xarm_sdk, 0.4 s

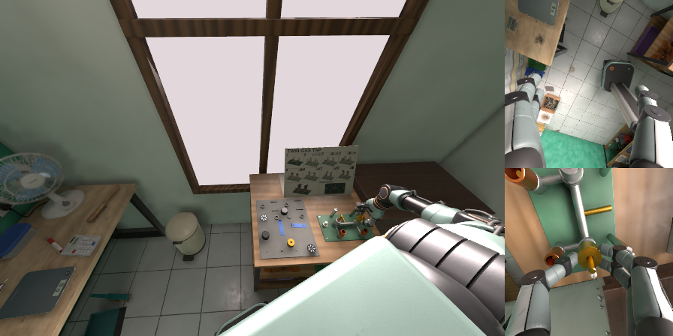R 251 -703 86, 9 -3 -100, 86 -51 9, 25, tips 0 -22 145, 12 21 146, -12 20 146. L 388 452 521, 1 -1 -100, 0 -100 1, 126, tips 0 75 145, 12 -74 147, -12 -74 147. Base. Head -26 46. Camera 124 -35 862, 63 -30 -72, -43 -90 0
right.set_servo_cartesian([251.0, -702.6, 85.6, 174.9, -1.2, 59.5])
right.set_gripper_position(169)
right.move_thumb(0.0, -21.7, 145.2)
right.move_index(11.5, 20.8, 146.1)
right.move_middle(-11.5, 20.0, 146.3)
left.set_servo_cartesian([388.4, 452.0, 521.2, 179.6, -0.8, 0.0])
left.set_gripper_position(850)
left.move_thumb(0.0, 75.1, 145.4)
left.move_index(11.5, -74.1, 146.5)
left.move_middle(-11.5, -74.1, 146.5)
base.move(0.0, 0.0, 0.0)
head.move(-25.7, 45.9)

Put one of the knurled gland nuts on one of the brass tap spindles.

right.set_servo_cartesian([252.8, -700.5, 85.3, 174.5, -1.8, 15.1])
right.set_gripper_position(68)
right.move_thumb(0.0, -8.4, 140.8)
right.move_index(11.5, 10.0, 142.5)
right.move_middle(-11.5, 11.4, 143.5)
left.set_servo_cartesian([388.6, 451.7, 521.4, 179.6, -0.8, 0.0])
base.move(-0.1, -0.1, 0.0)
